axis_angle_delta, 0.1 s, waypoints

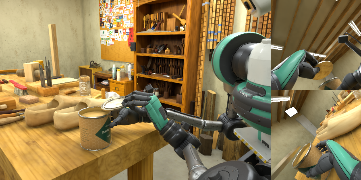R 530 -151 72, 66 75 -10, 75 -66 0, 86, tips 15 -4 125, 22 97 125, 4 97 126, -12 95 121, -28 92 108. L 436 -99 158, 92 -39 0, 0 1 -100, 0, tips 16 -41 123, 21 -55 126, 5 -53 125, -12 -51 121, -28 -51 109. Camera 412 526 355, 0 -97 -24, -100 0 0

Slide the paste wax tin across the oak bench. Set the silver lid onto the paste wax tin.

right position: 0.1 0.0 -0.1; rotation: -0.11 0.00 -0.99 0.8; gripper: 9.1; thumb: 0.0 -0.2 0.0; index: 0.0 0.2 0.0; middle: 0.0 0.4 0.0; ring: 0.0 0.5 0.0; little: 0.0 0.3 -0.1
left position: 0.0 0.1 -0.1; rotation: 0.17 -0.05 -0.98 0.7; gripper: 0.1; thumb: 0.0 -3.2 -1.8; index: -0.3 2.6 -1.4; middle: 0.0 1.1 -0.6; ring: 0.0 0.3 -0.2; little: 0.0 0.0 0.0
